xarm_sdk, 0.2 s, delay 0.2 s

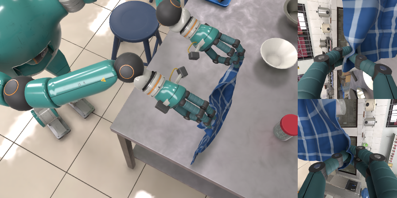R 784 181 1065, 89 29 -36, 34 12 93, 0, tips 0 -6 146, 12 6 147, -12 3 147. L 721 384 1044, 89 29 -35, -33 -12 -94, 0, tips 0 11 144, 12 0 147, -12 -12 144. Camera 852 -93 1723, -29 29 -91, 70 72 0
right.set_servo_cartesian([783.5, 180.7, 1065.3, 111.1, 0.5, 108.2])
right.set_gripper_position(0)
right.move_thumb(0.0, -6.3, 146.3)
right.move_index(11.5, 6.1, 147.3)
right.move_middle(-11.5, 2.8, 147.4)
left.set_servo_cartesian([721.1, 384.5, 1043.9, -110.7, -0.6, -72.0])
left.set_gripper_position(0)
left.move_thumb(0.0, 10.7, 143.6)
left.move_index(11.5, 0.0, 146.9)
left.move_middle(-11.5, -12.1, 143.5)

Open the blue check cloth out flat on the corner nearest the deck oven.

right.set_servo_cartesian([778.3, 178.5, 1052.9, 113.4, 0.6, 108.2])
right.move_thumb(0.0, 8.7, 138.9)
right.move_index(11.5, -4.4, 142.4)
right.move_middle(-11.5, -8.8, 141.9)
left.set_servo_cartesian([715.0, 383.0, 1031.0, -112.9, -0.3, -72.0])
left.move_thumb(0.0, 3.5, 140.8)
left.move_index(11.5, 10.3, 141.8)
left.move_middle(-11.5, -12.7, 143.5)
